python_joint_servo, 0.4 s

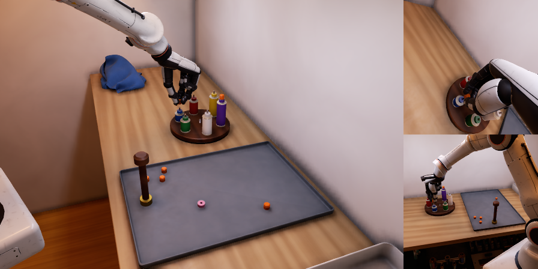R joints -10 29 93 -21 26 14, 756 125 113, -1 -1 -100, 100 2 -1, 3, tips 20 55 176, 35 81 179, 8 77 177, -14 61 79, -31 59 72. Torso joints 521. Base. Camera 112 -676 603, 58 62 -53, 73 -68 1
arm.servo_j([-0.177, 0.506, 1.626, -0.375, 0.459, 0.252])
arm.gripper.move(0.003)
arm.move_thumb(0.020, 0.055, 0.176)
arm.move_index(0.035, 0.081, 0.179)
arm.move_middle(0.008, 0.077, 0.177)
arm.move_ring(-0.014, 0.061, 0.079)
arm.move_little(-0.031, 0.059, 0.072)
torso.move(0.521)
base.move(0.000, 0.000, 0.000)

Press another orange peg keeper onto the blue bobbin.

arm.servo_j([-0.176, 0.514, 1.639, -0.370, 0.423, 0.271])
arm.gripper.move(0.000)
arm.move_thumb(0.024, 0.068, 0.172)
arm.move_index(0.032, 0.070, 0.175)
arm.move_middle(0.008, 0.073, 0.175)
arm.move_ring(-0.015, 0.060, 0.079)
arm.move_little(-0.030, 0.059, 0.073)
